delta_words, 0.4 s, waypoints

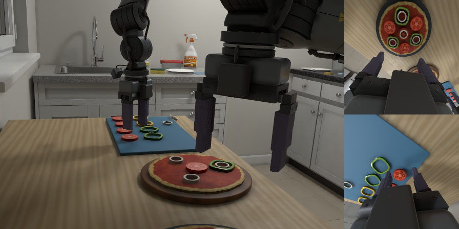R -93 253 950, 0 100 0, -53 0 -85, 57. L 94 146 431, 0 100 0, -83 0 56, 94. Base. Camera 1180, 1 23 97, 100 -4 0

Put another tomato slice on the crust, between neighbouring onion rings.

R left 19 down 15 away 25 cw 1 L right 0 tipaway 0 B500500500
